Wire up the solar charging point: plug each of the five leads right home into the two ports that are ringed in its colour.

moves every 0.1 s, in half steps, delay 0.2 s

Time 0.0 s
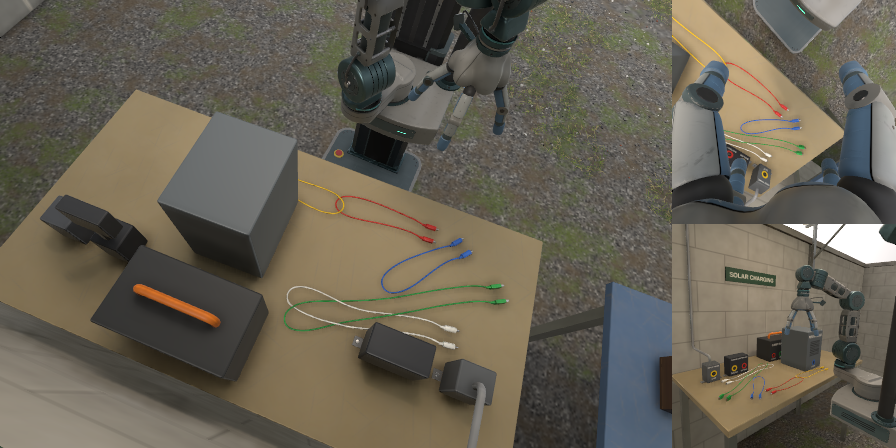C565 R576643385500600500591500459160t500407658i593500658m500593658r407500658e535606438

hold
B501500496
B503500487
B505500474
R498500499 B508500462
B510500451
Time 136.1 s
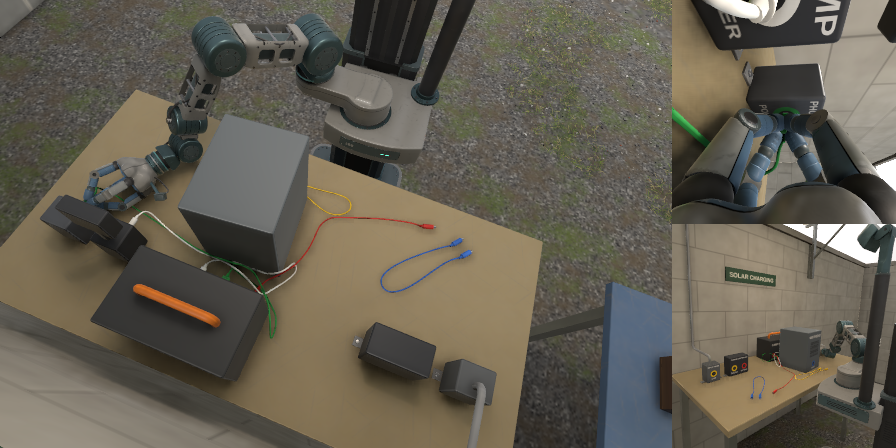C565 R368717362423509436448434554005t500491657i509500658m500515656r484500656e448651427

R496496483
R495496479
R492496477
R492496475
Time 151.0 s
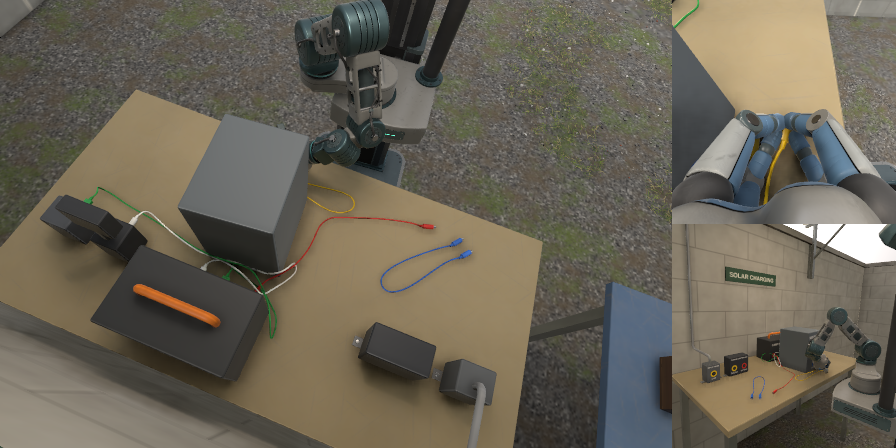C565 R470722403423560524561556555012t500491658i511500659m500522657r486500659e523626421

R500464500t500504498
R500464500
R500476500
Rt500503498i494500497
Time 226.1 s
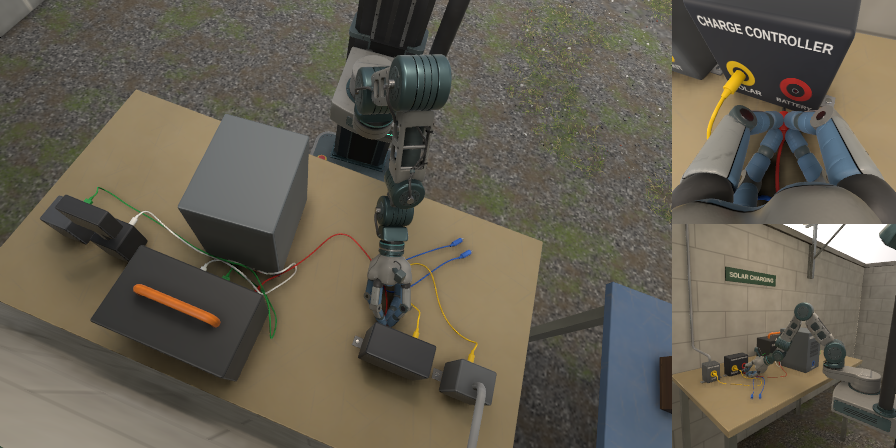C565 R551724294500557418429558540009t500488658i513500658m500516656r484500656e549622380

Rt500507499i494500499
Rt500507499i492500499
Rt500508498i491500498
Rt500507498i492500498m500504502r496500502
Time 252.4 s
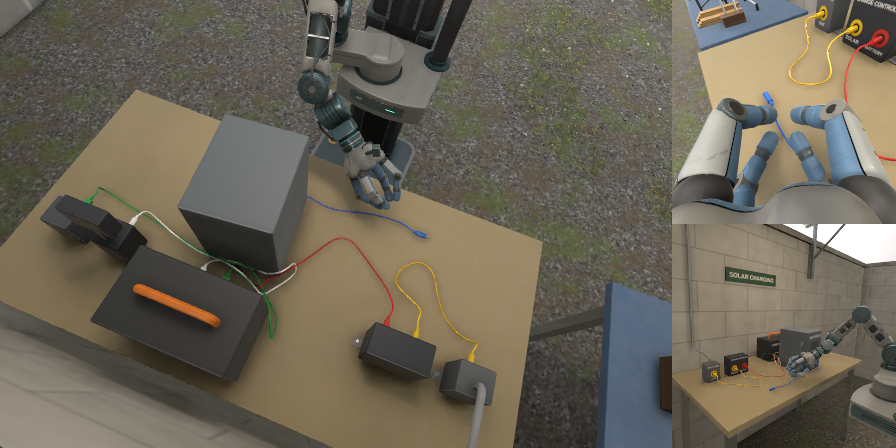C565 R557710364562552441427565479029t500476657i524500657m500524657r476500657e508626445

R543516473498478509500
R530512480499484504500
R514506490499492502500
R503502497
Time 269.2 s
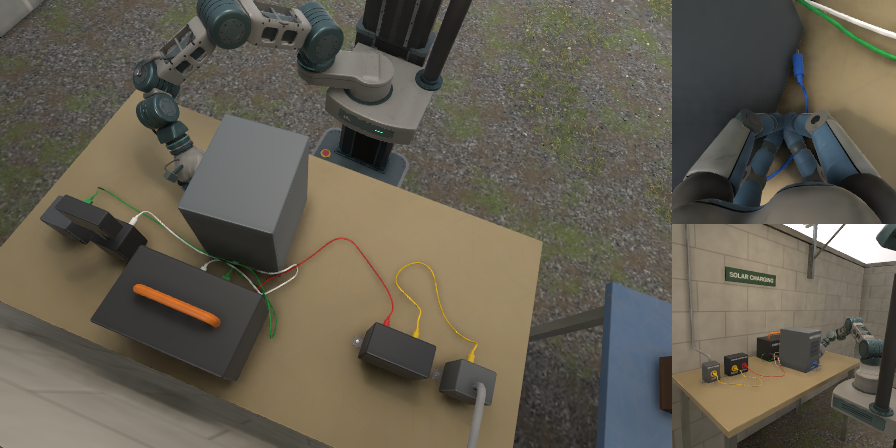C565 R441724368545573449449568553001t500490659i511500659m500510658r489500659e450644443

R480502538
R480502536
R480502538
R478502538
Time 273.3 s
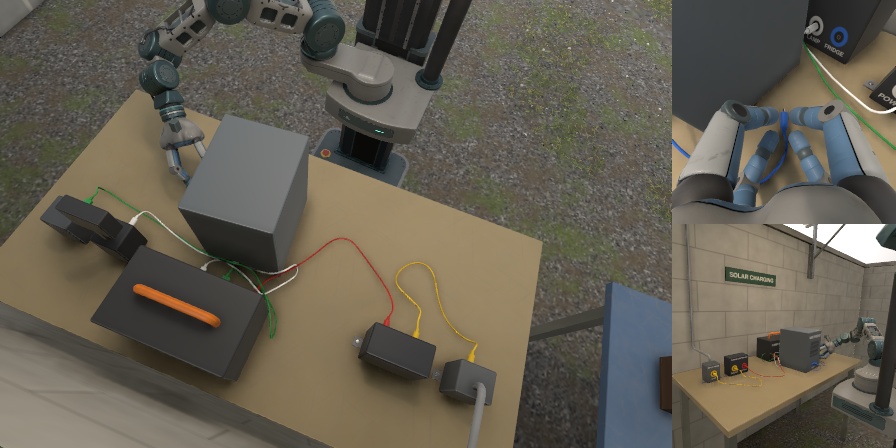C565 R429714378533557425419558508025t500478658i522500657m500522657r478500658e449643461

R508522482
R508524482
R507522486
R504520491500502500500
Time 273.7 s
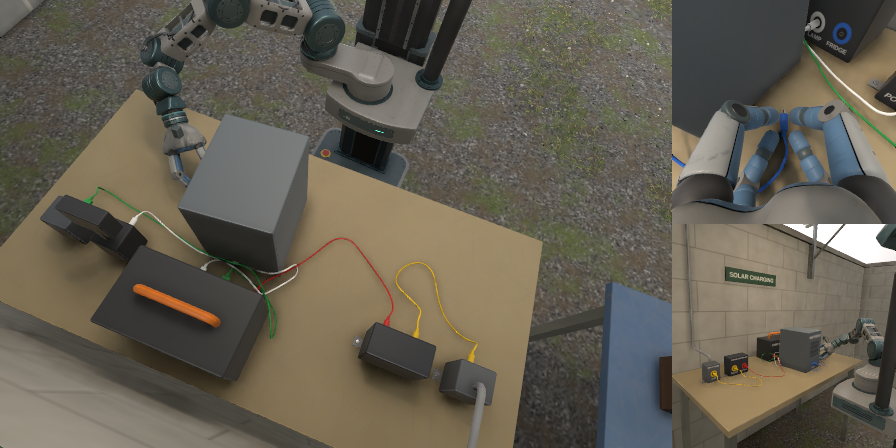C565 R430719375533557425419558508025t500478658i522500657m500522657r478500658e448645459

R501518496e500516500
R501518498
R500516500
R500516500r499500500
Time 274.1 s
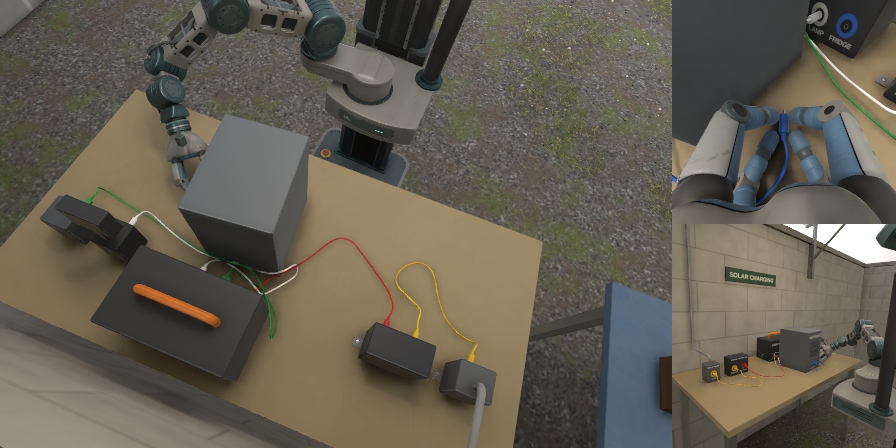C565 R431723374533557425419558509024t500478658i522500657m500522657r479500657e448648458

Rm500502501
Rt500506499i495500500m500498501r502500501
Rt500506500m500499502r501500502
Ri495500500m500499502
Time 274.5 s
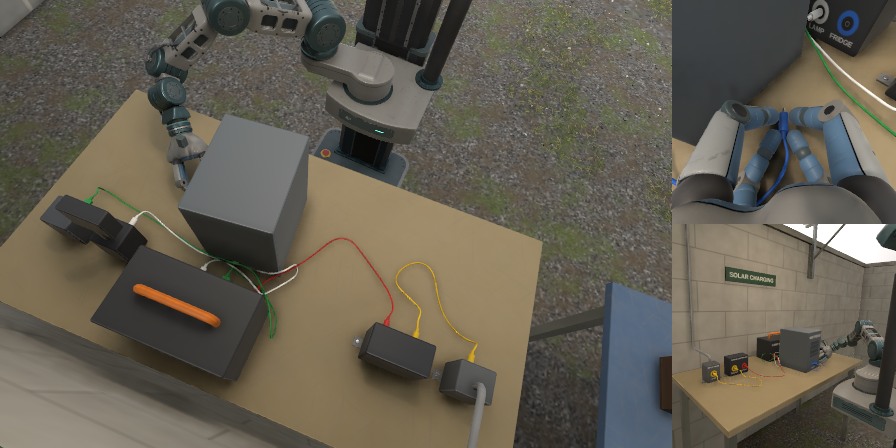C565 R431723374532557425419557509019t500479658i521500657m500517656r483500655e448648458

R500508500t500505500i495500500m500505502r495500502
Rt500505500i495500500
Rt500505500i495500500
Rt500505500i495500500
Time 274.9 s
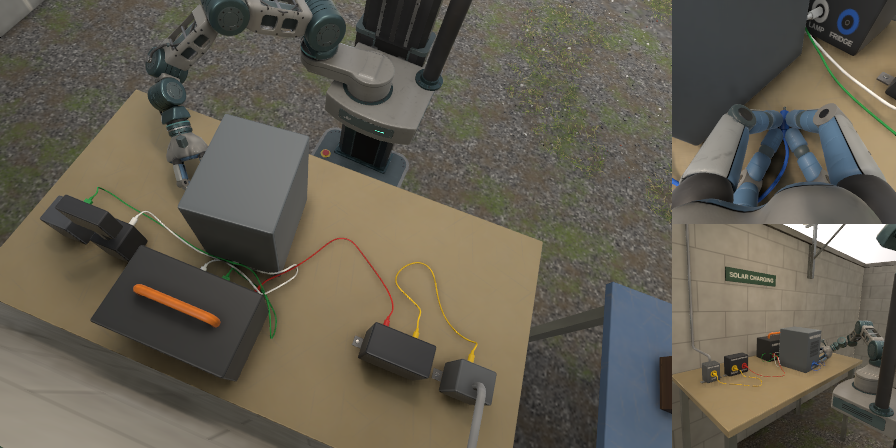C565 R431724374532557425419558509010t500487658i515500657m500516656r485500656e448649458

Rt500506500i495500500
Rt500506500i494500500
Rt500507499i493500499
Rt500508499i492500499
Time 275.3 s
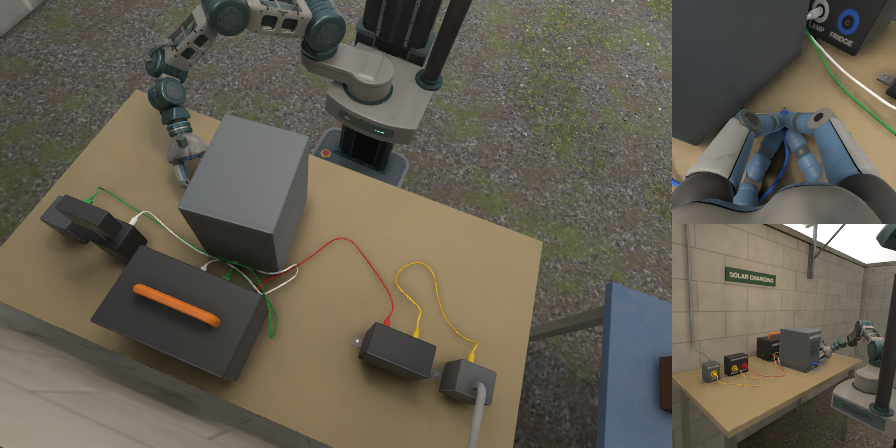C565 R431724374532557425419558509006t500491659i512500659m500516656r485500656e448649458

Ri490500498
Rt500507496i492500496m500502501r498500501
Rt500510494i487500493m500496499r504500499
Rt500514492i482500490m500492497r509500497
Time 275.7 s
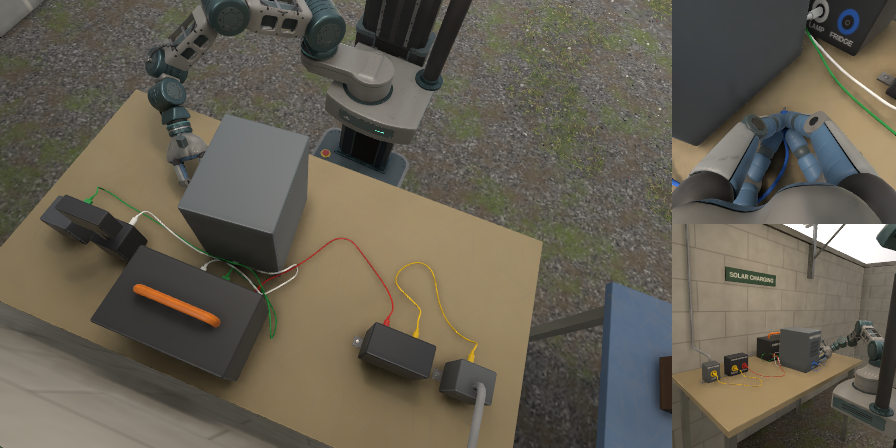C565 R431724374532557425419558509005t500492661i511500661m500516656r485500656e448649458

Rt500515492i481500489m500490496r510500496
Rt500513493i482500490m500492497r508500497
R500502500t500511495i486500493m500496499r504500499
R500498500
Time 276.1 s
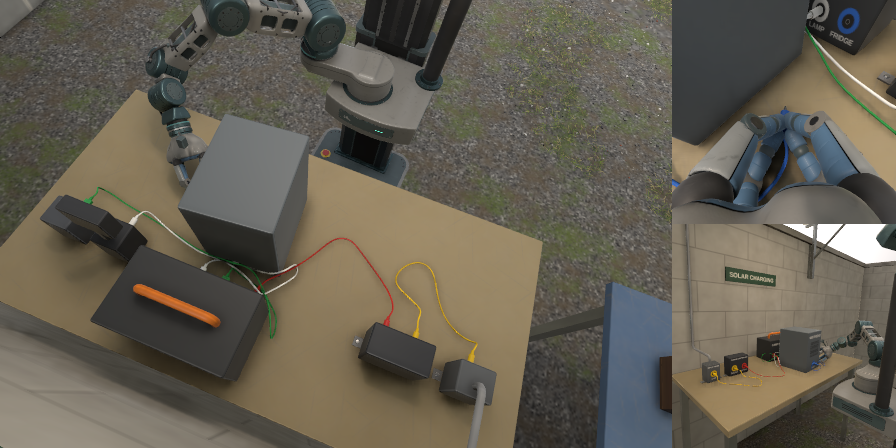C565 R431724374532557425419558509003t500493660i511500660m500514655r486500656e448649458

R500490500m500496498r504500498
R500484500i485500492m500495497r505500497
R500478500i486500493m500496498r504500498
R500472500i485500492m500495498r506500497
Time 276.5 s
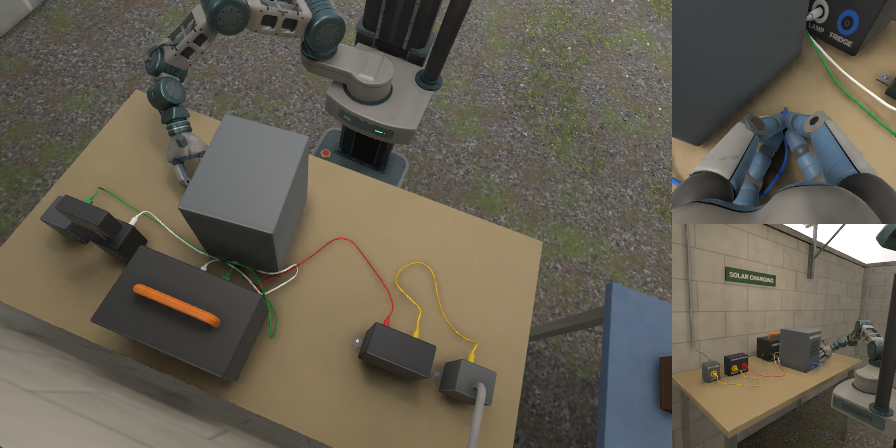C565 R431722374533557425419558509003t500493660i511500660m500515656r486500656e448647458

R500466500t500512493i483500491m500493497r507500497
R500462500t500513493i482500490m500492496r508500496
R502470500t500514493i481500490m500491496r509500496
R502484500t500514492i480500489m500491495r510500495
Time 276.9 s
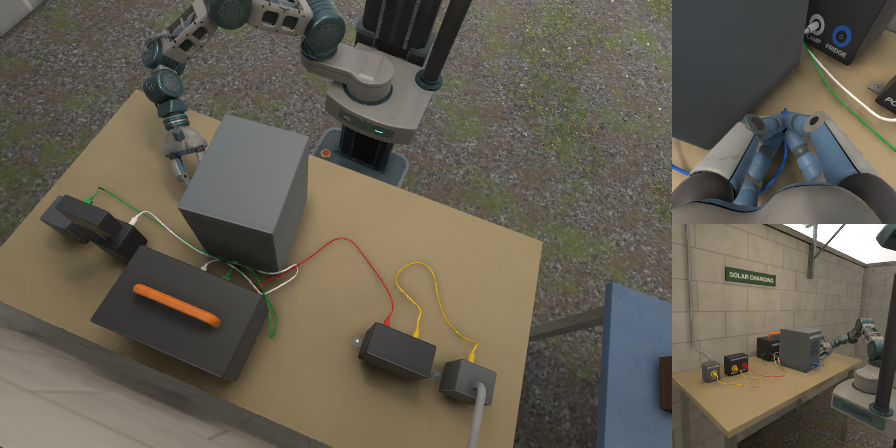C565 R431715374532557425419558509002t500493660i511500660m500514656r486500656e450643459

Rt500513493i482500490m500492496r508500496
Rt500511495i485500493m500496499r505500498
Rt500509495i487500494m500498499r503500499
hold
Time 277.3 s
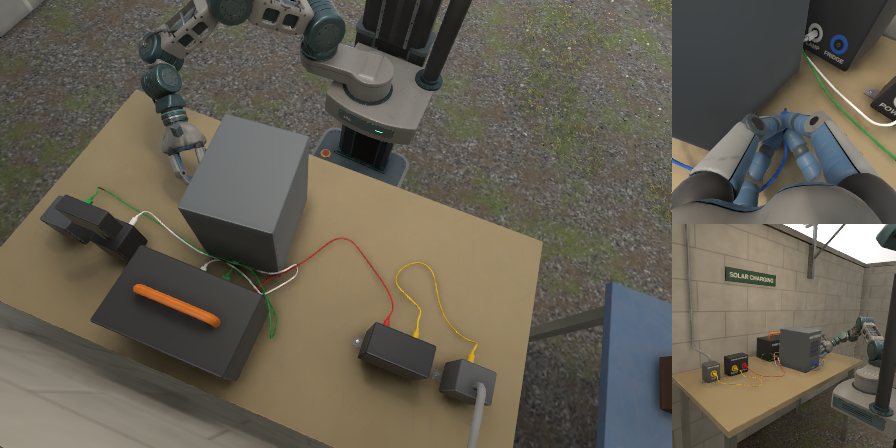C565 R431713374533557425419558509002t500493660i511500660m500514656r486500656e450642459

Rt500511495i485500493m500496498r505500498
Rt500511494i485500492m500495497r506500497
R499500502t500513494i483500491m500493497r508500496
R497500521498508500500t500514492i480500489m500490495r510500495
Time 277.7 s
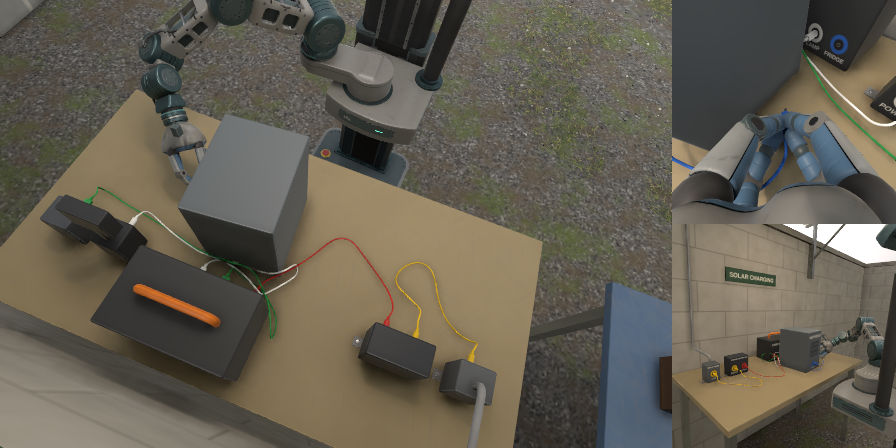C565 R431713374533557425419558509003t500493660i511500661m500515656r486500657e450642459

R494502545494520501500t500515492i478500488m500489495r512500494
R494502567490530502500t500516491i477500487m500488494r513500493
R492502578491534504500t500516491
R491502580493536506500t500513493i482500490m500493496r508500496e545468574
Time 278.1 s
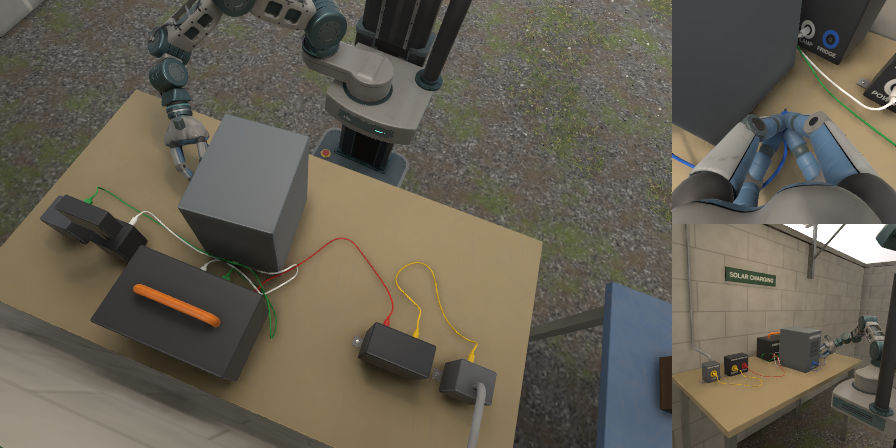C565 R429713382522554419420558517001t500493660i511500661m500513656r486500656e454637468

R488502579493536506500t500510495i485500493m500497499r504500498
R485502574495536505500
R481504566498538507500t500511494i484500492m500495498r505500497
R480502561499538506500t500512493i483500490m500493496r507500496
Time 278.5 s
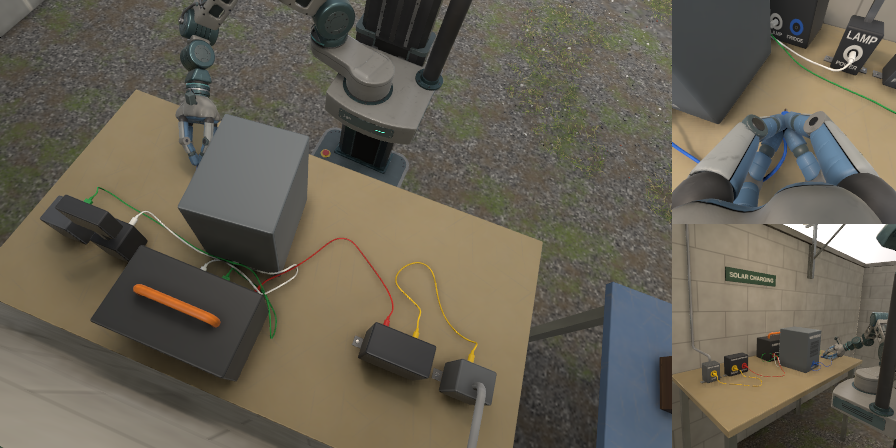C565 R426714399496550414425556536002t500493660i511500661m500514656r486500657e463631482

R479502559501536506500t500513493i481500490m500492496r509500496
R477502557502536508500t500514492i479500488m500491495r510500495
R476502553502538508500t500515492i478500488m500490495r511500495
R475502551504538507500t500516491i477500487m500488494r512500493
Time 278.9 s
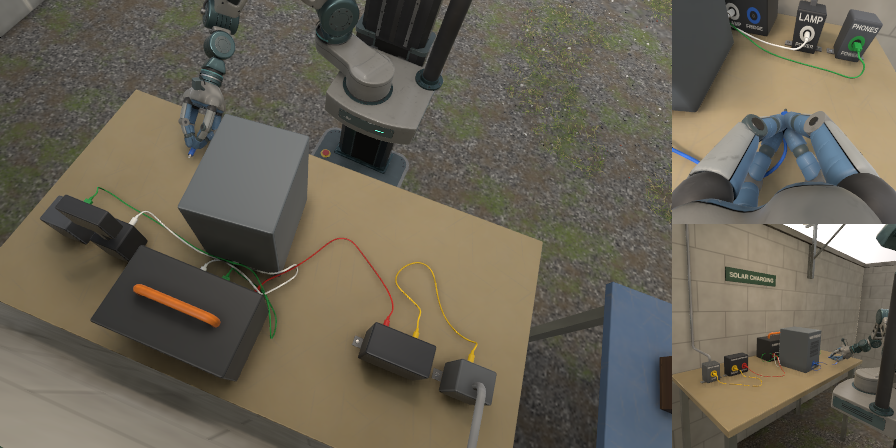C565 R421714412470549418435552555001t500493660i511500661m500513656r486500656e470625488

R475502549504538507500t500515491i478500487m500489494r512500494
R475502549504538507500t500511495i484500492m500496498r505500498
R474502547506538507500
R474502545505536505500
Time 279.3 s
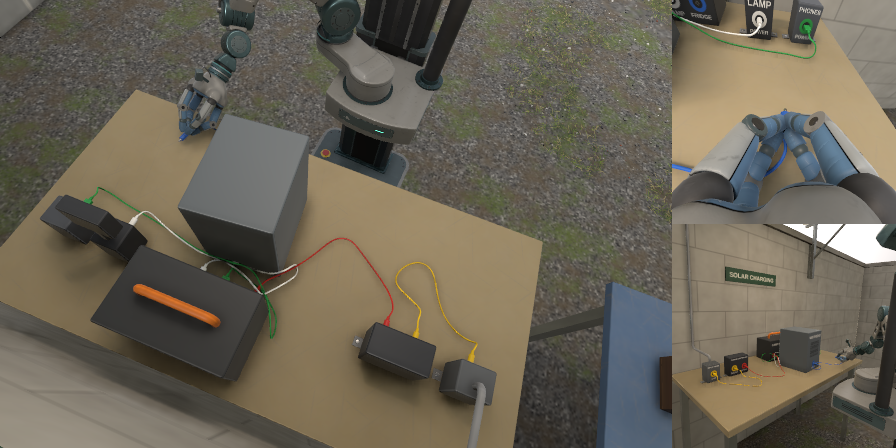C565 R415715424446549432451547573001t500493660i511500661m500513656r486500656e475621488

R477502541503532505500t500511493i483500491m500494497r507500496e510486475
R481502531503524505500t500512493i482500490m500493496r508500496e513490476
R488500519503516503500t500513493i480500490m500492496r509500496
R494500510502510501500t500514493i479500489m500491496r510500495
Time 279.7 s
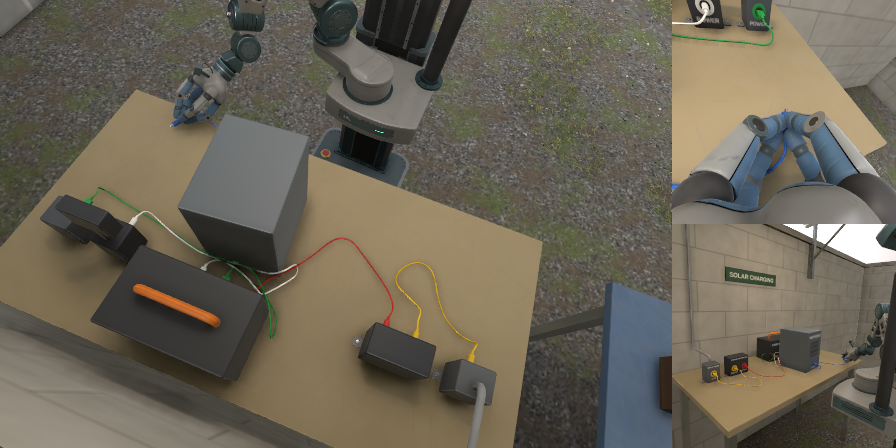C565 R409715433430548447467543584001t500493660i511500661m500513656r486500656e478618483

Rt500512494i483500491m500494497r507500497
Rt500511494i484500492m500496498r505500497
hold
Rr506500497
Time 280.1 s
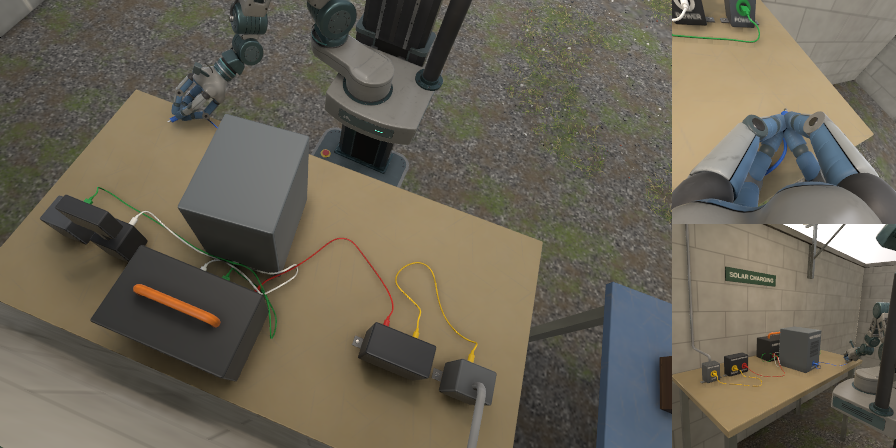C565 R408715435427548451470542585001t500493660i511500661m500513656r486500656e478617481

Rt500512494i482500491m500494497r507500497
Rt500513493i481500490m500493496r509500496
Ri480500489m500491496r510500495
Rt500514492i479500488m500490495r511500495
Rt500511494i483500491m500494497r507500497
Ri484500492m500496498r505500498
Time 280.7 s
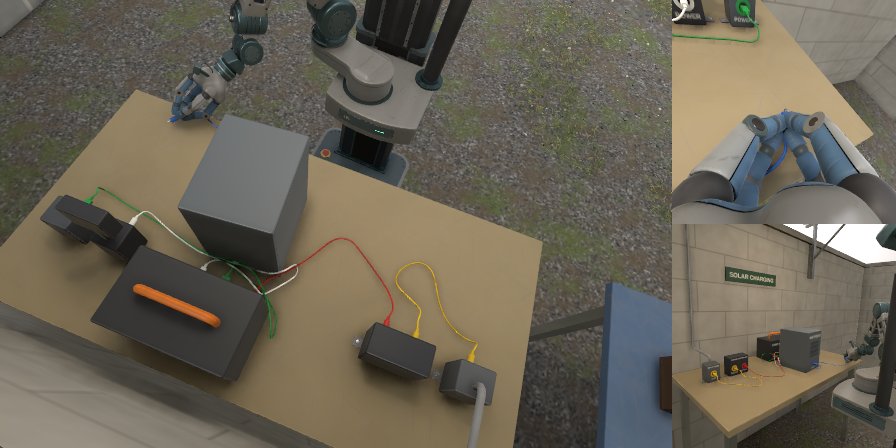C565 R408715435427548451470542585001t500493660i511500661m500513656r486500656e478617481

Rr505500497
hold
Ri483500491m500495497r507500497
Rt500512493i482500490m500494496r508500496
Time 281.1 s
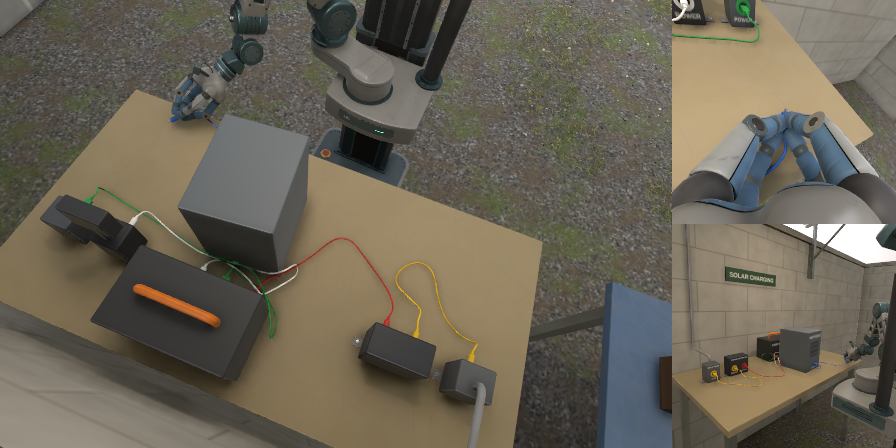C565 R408715435427548451470542585001t500493660i511500661m500513656r486500657e478617481

Rt500513493i481500489m500492496r509500495
Ri481500490r509500496
Rt500510495i484500492m500496498r505500498
hold
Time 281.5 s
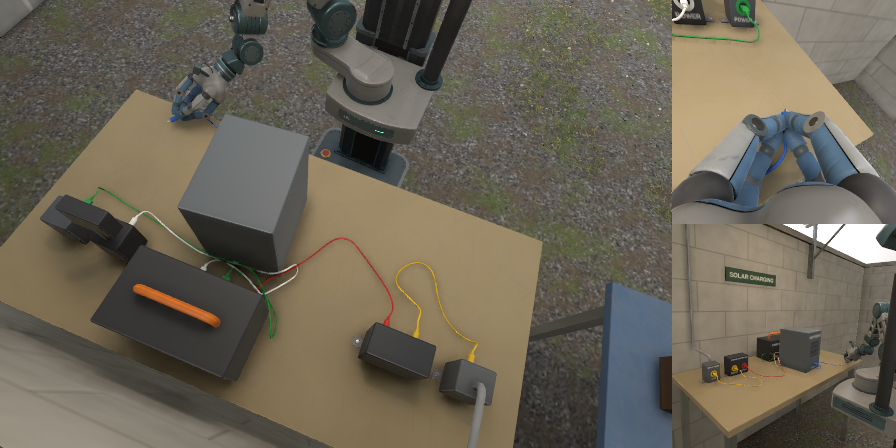C565 R408715435427548451470542585001t500494660i511500661m500513656r486500656e478617481

hold
Rr506500497
R496500501500502500500t500511494m500495498
R486500503500504502500i482500490m500494497r507500496
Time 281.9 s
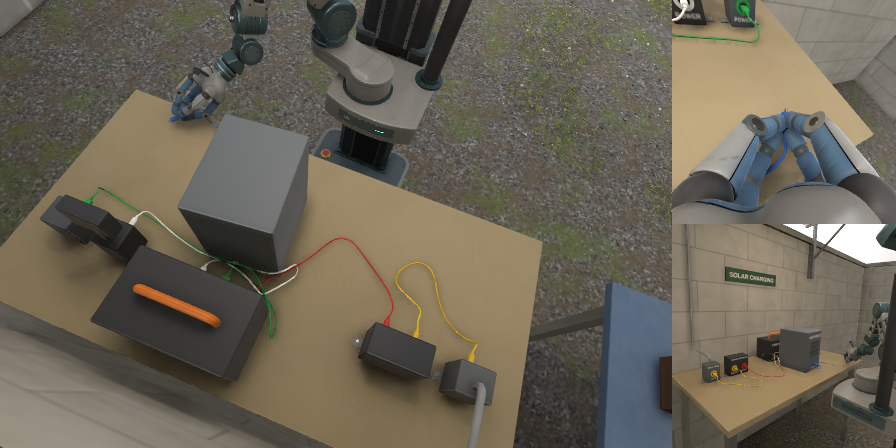C565 R408715435427548451470542585001t500493660i511500661m500514656r486500657e478617481

R479500505503508503500t500513494i481500490m500493497r509500496e499502486
R473500507505512503500t500513493i480500489m500491496r510500495e503504479
R471500507505512503500t500511494i483500491m500495497r506500497e496504476
R469500508505512503500t500510494i484500492m500496498
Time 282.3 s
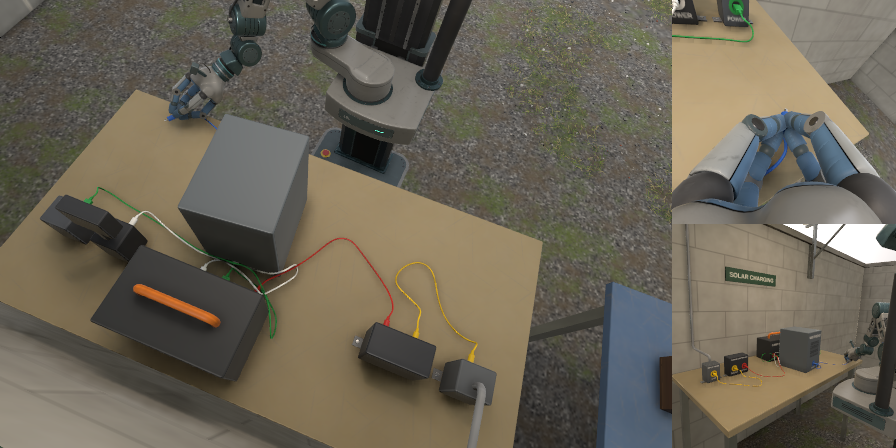C565 R405715436425548454473541587001t500494660i511500661m500513656r486500656e478617479

R467502510505514503500
R469500510505514503500
R473500509505512503500
R479500505505510503500
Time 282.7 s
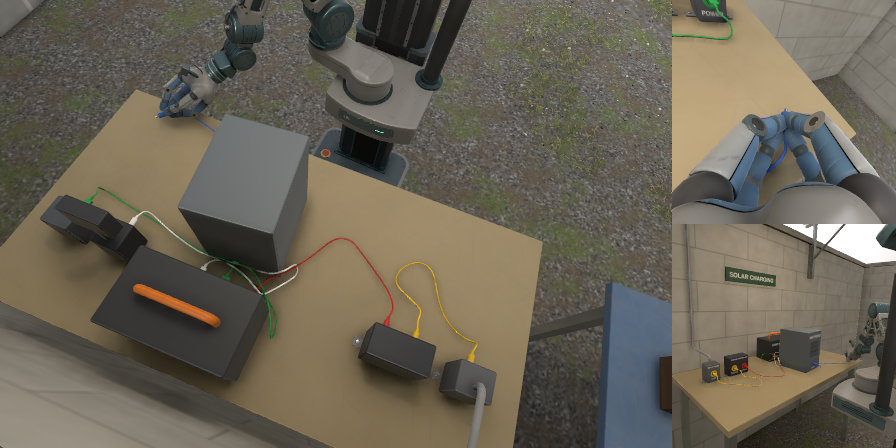C565 R398715438420547463481538591001t500494660i511500661m500513656r486500656e475618473

R486500503
R492500502502504501500
hold
hold
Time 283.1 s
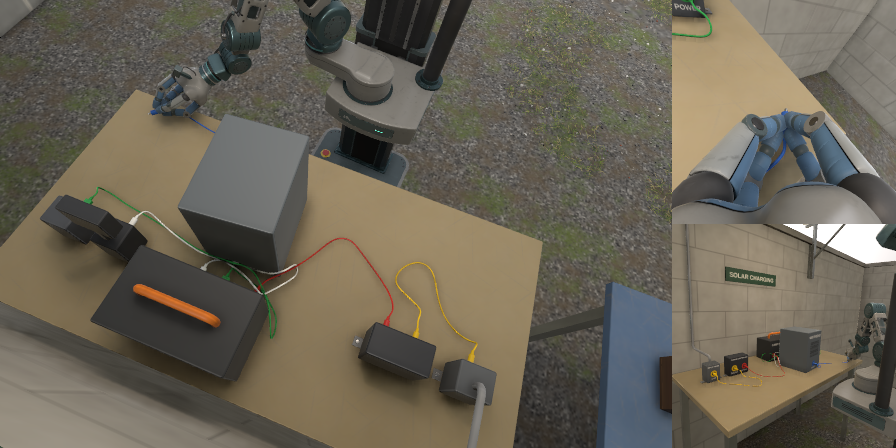C565 R394715439417547469485535593001t500494660i511500661m500513656r486500656e474618469

hold
hold
hold
R492496502500502500500
R485492506500504502500
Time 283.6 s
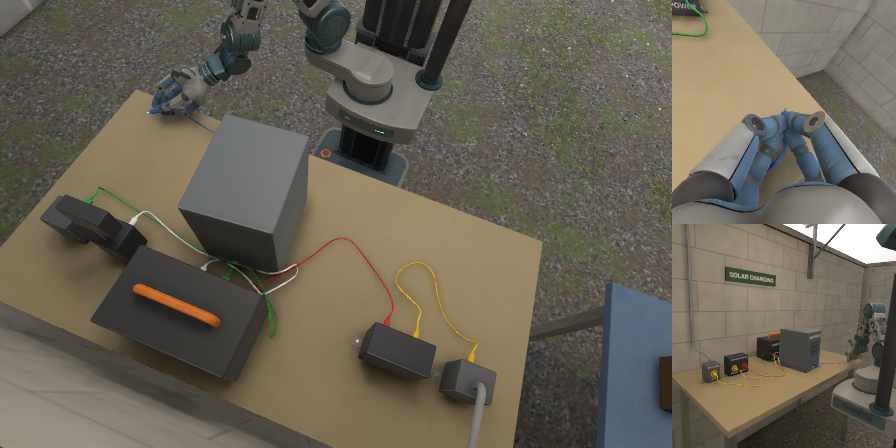C565 R394715439417547470486534593001t500494660i511500661m500513656r486500656e474618469

R479490507502506501500
R478490510502506501500
R478488510502508501500
R477488508502508501500
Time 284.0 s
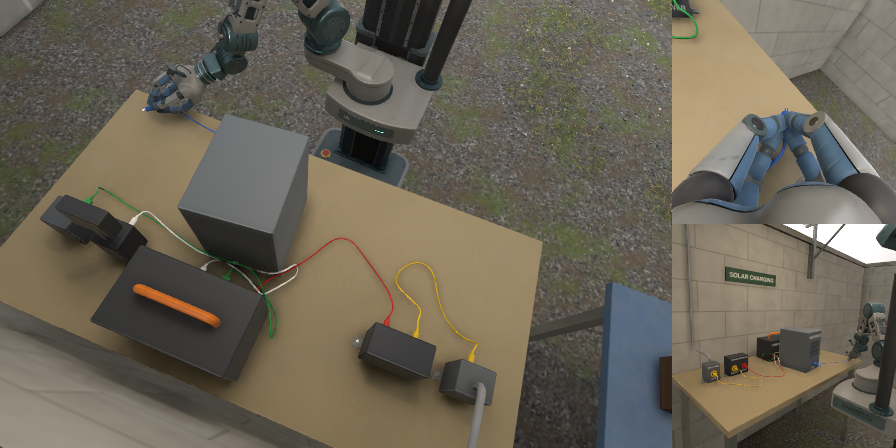C565 R390713441416547474489533594001t500494660i511500661m500513656r486500656e473618469

R483492504
R487494507502504501500
R493496506
hold
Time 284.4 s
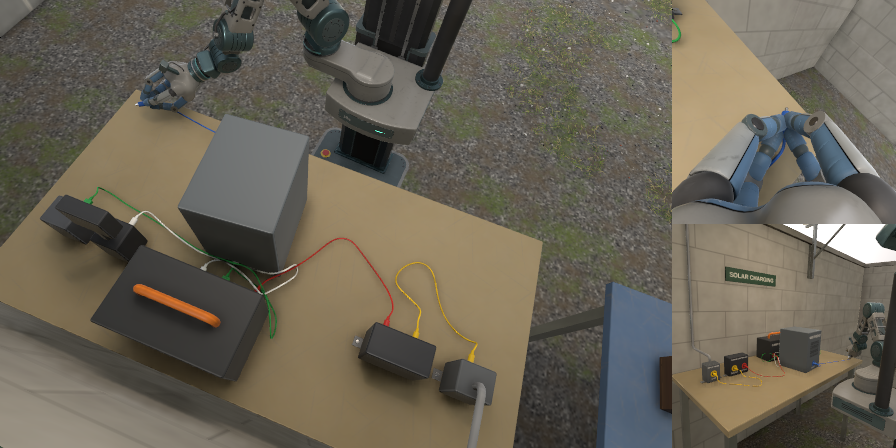C565 R386711442414547478493532594001t500494660i511500661m500513656r486500656e473618468

hold
hold
hold
R499500480498496499500
R498498459497494495500
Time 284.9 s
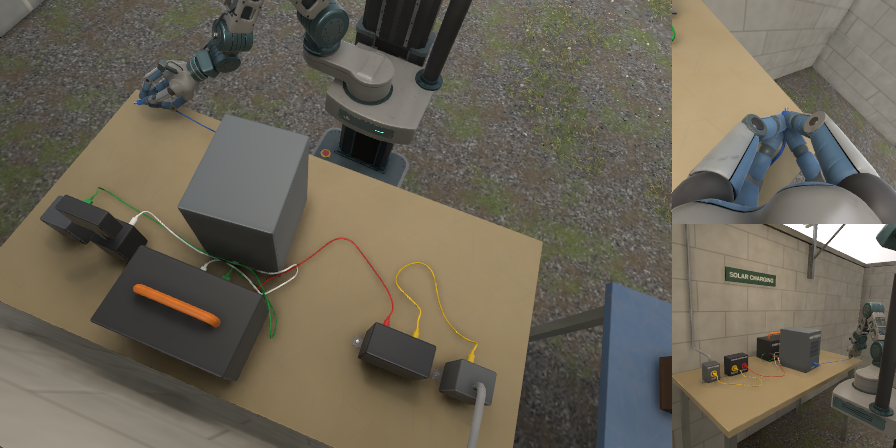C565 R386711442414547479494532595001t500494660i511500661m500513656r486500656e473618468

R500494440494492493500
R501492430492492492500
R502492425491490490500t500511494i482500491m500494497r507500497
R501492421489490490500t500512494i481500490m500493497r508500496
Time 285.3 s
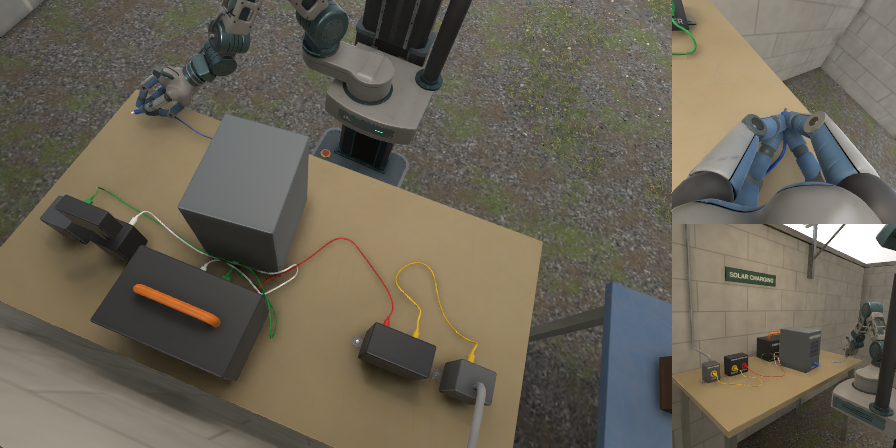C565 R386710431418549472491536593001t500494660i511500661m500513656r486500656e474617465

R504492423489490490500t500513493i480500489m500492496r510500495
R506492424489488490500t500514492i479500488m500491495r511500494
R508490424487488491500t500512494i481500490m500494497r508500496
R509490426486490491500t500510495i484500492m500496499r505500498
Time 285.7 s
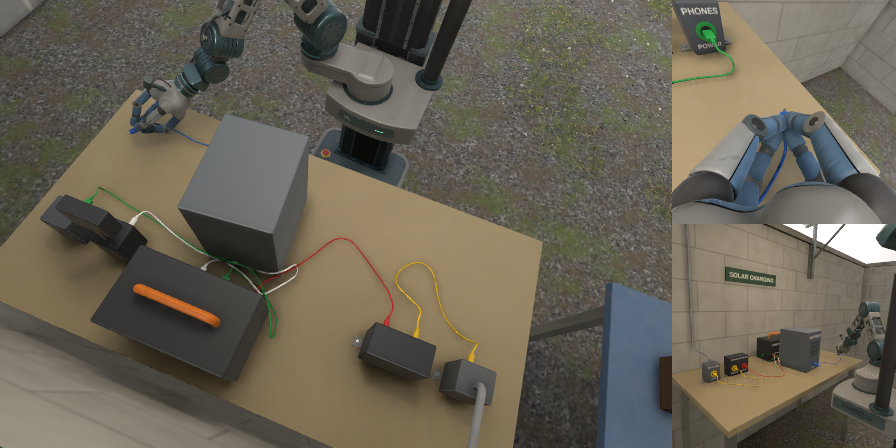C565 R387709413424553462486544589000t500494660i511500661m500513656r486500656e474617461

R511490425486488491500
R511490427485488489500m500496498
R513490427483488490500t500511494i482500491m500495497r507500497e494512493
R515490426483486488500t500512493i481500490m500493496r509500496
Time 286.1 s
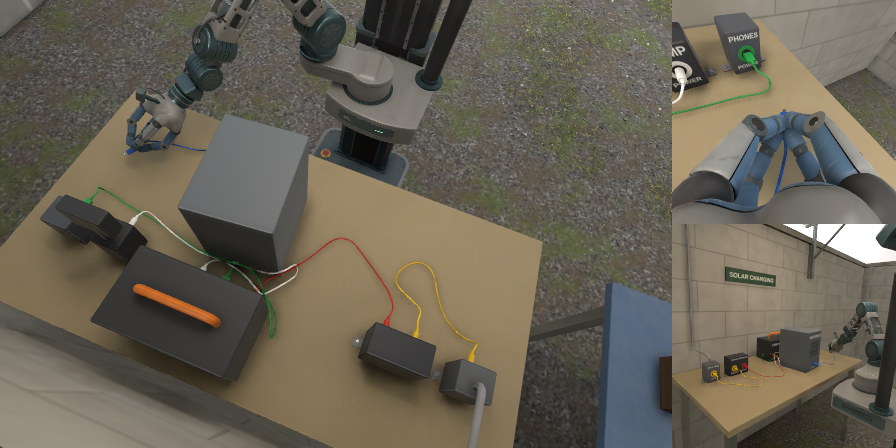C565 R389707397431553451483554582000t500494660i512500661m500513656r486500657e473618457

R519490427483486488500t500513493i480500489m500492496r510500495
R521490427482486486500t500511495i483500492m500496498r506500497
R526494428482484484500t500510495i484500492
R527494432480482484500
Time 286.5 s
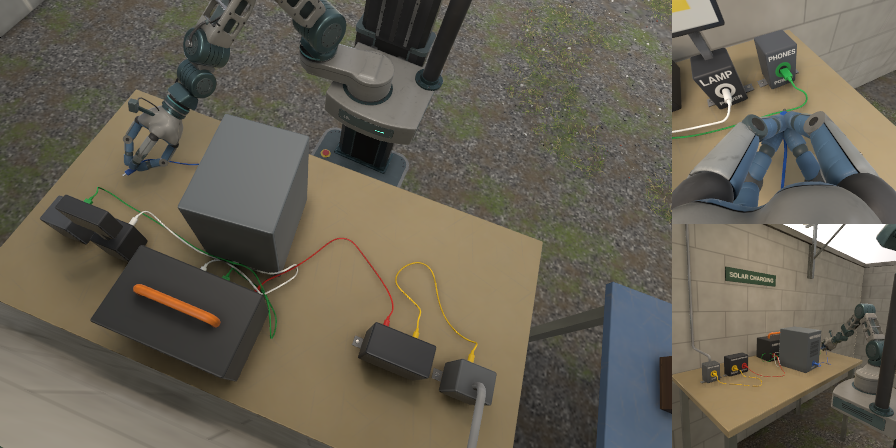C565 R393705380442552437481566573000t500494660i512500661m500513656r486500657e470621455

R530496435479482482500
R533500434479482480500i483500491
R536502436481480480500
R538506435481478480500
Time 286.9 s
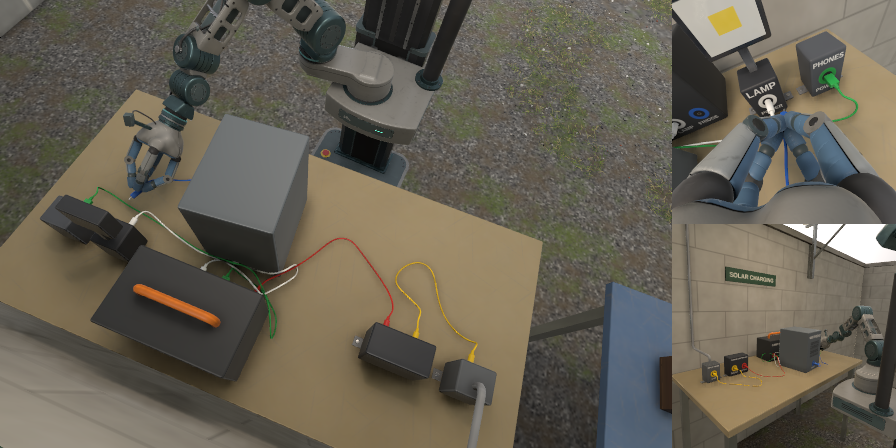C565 R400704365458549423482578559000t500494660i512500661m500513656r486500657e466625452

R537510440480478478500
R536514444482478476500
R536516446484476475500
R539520447484476477500
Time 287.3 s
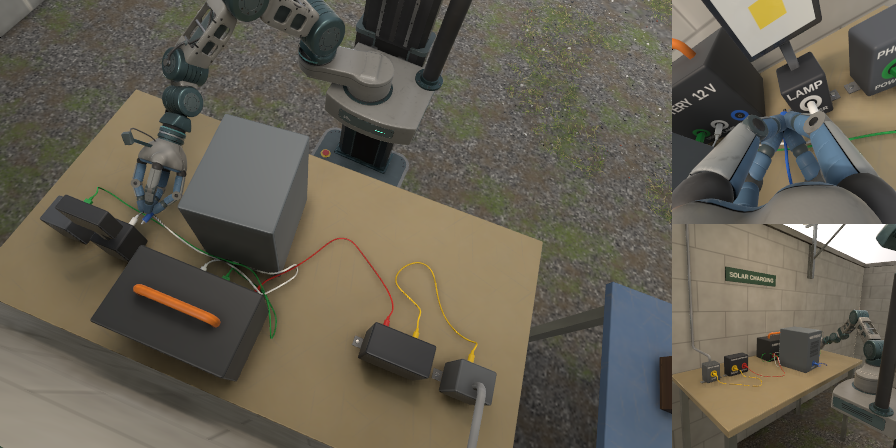C565 R409706351479543412488588546000t500494660i512500661m500513656r486500657e459633447

R541522447484478477500
R543524448486478477500
R544526454488480478500e479566472
R542524463492486483500
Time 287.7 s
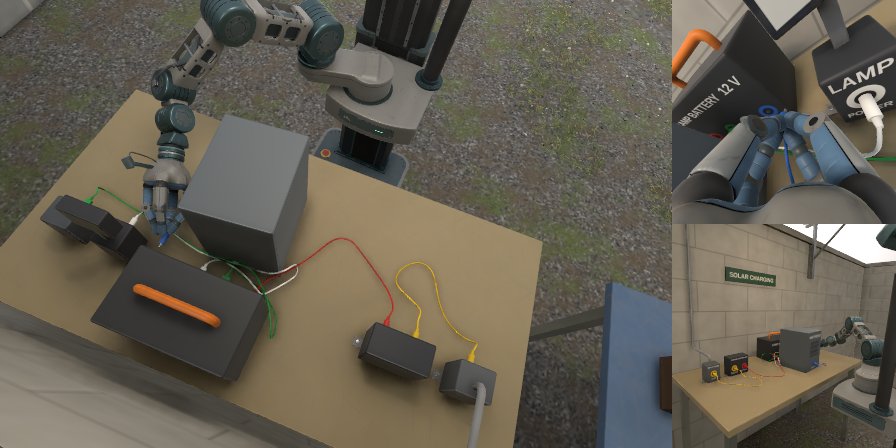C565 R419710339501535406497594535000t500494660i512500661m500513656r486500657e451646440

R533516475494492491500
R523508484
R511504495
hold
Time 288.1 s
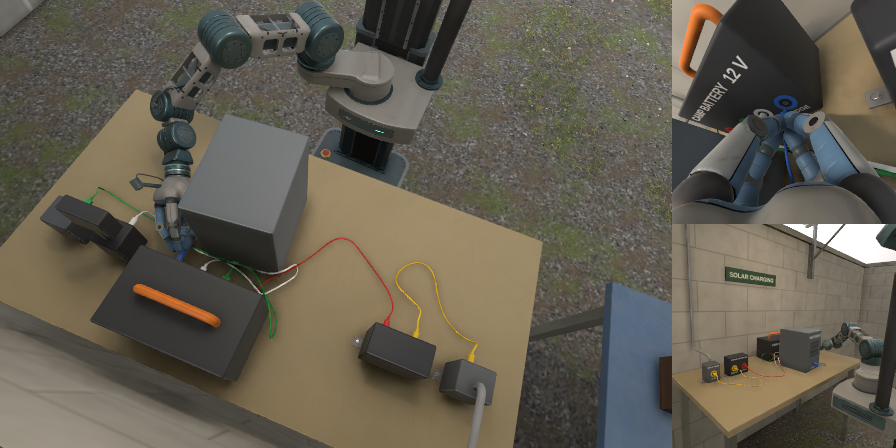C565 R426714333511530405503595530000t500494660i512500661m500513656r486500657e450654436

R500500500
hold
hold
R500500498500504500500
R499500496498506500500
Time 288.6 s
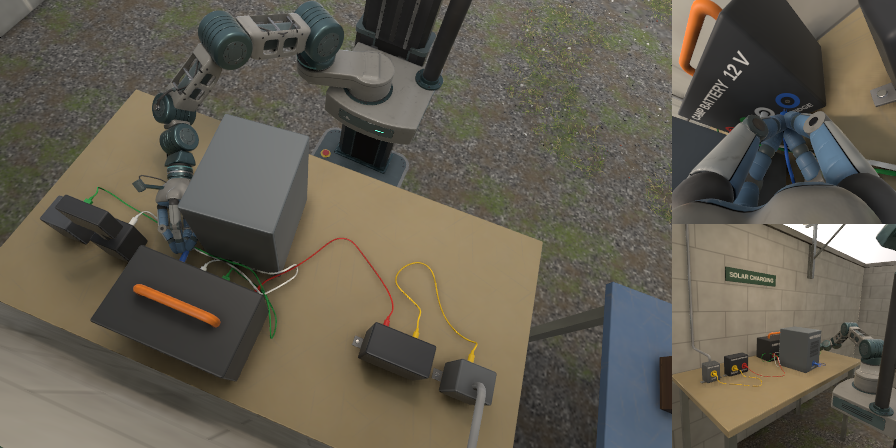C565 R427714333511530405502595530000t500494660i512500661m500513656r486500657e450653436

R499500496498506500500
R500500498498508500500
R501500498498508500500
R499500496498508500500
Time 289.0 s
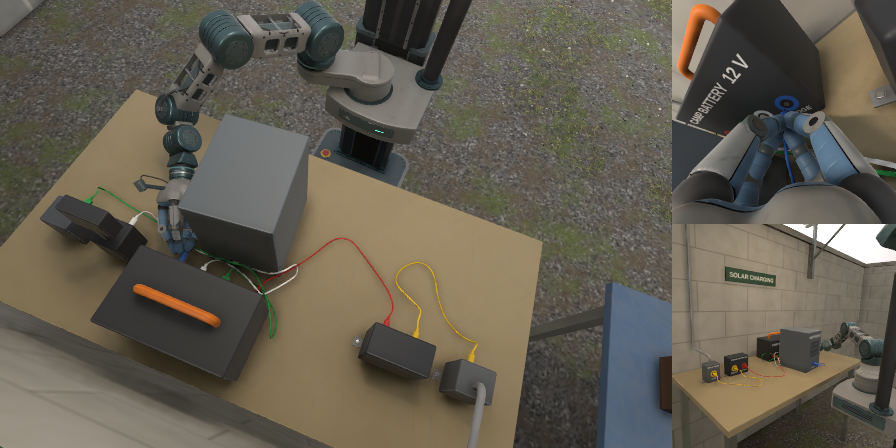C565 R426714333506529404504596529000t500494660i512500661m500513656r486500657e451652435

R497500495498508500500
R499500496498506500500
R501500496498504500500
R499500494
